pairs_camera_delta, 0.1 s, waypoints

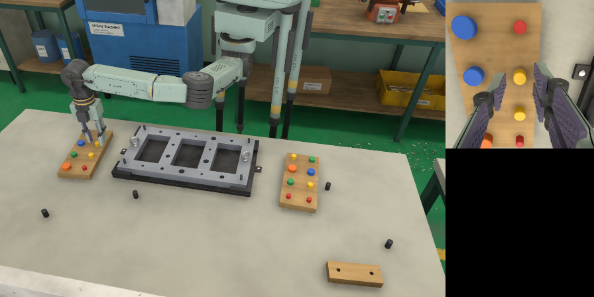R -437 -37 1184, -1 76 65, 100 6 -6, 33. Base. Camera 806, 1 -76 -66

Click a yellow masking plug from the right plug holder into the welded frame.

position x=+0 y=+9 z=+7 rotation rx=+0.1 ry=-0.1 rz=+0.0 grip=-33 | base forward=+0 left=-1 turn_left=+0.0
